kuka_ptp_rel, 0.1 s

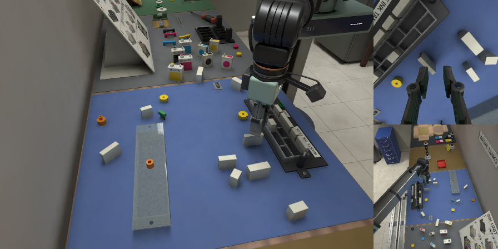R joints 39 95 176 183 0 -96 -88, 687 -508 86, 0 0 -100, 76 -65 0, 24. Torso joints 567. Base. Camera 1093 -734 480, -74 11 -66, 17 98 -2

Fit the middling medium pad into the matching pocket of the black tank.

PTP_REL {A1 0.48, A2 -0.15, A3 7.9, A4 7.9, A5 0.01, A6 0.07, A7 -7.49}
